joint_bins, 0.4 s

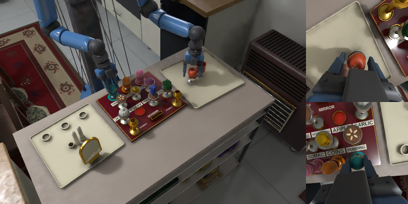R joints -17 -18 117 -7 -79 17, 392 -145 78, 36 -1 -93, 0 -100 1, 39. L joints 7 17 79 11 -88 -52, 571 238 71, 16 -17 -97, -71 -70 0, 70. Torso joints 716. Base. Camera 1229 -521 1029, -51 38 -77, 62 78 -2

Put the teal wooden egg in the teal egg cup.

128 128 126 128 131 128 93 128 128 121 128 134 126 191 128 128 128 128
